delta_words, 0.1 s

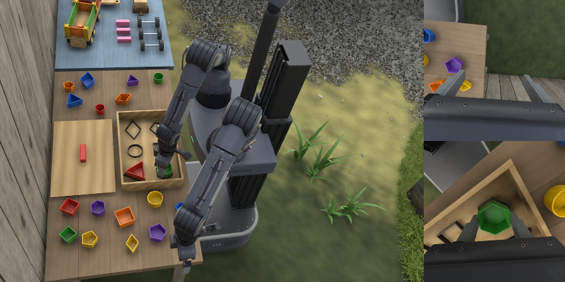R 12 1395 924, 0 100 0, -33 0 -94, 58. L 87 1237 509, 0 100 0, 19 0 -98, 110. Base. Camera 1439, 11 79 61, 99 -14 0

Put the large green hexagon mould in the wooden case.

R down 2 open 15 L right 0 tipaway 0 B500500500
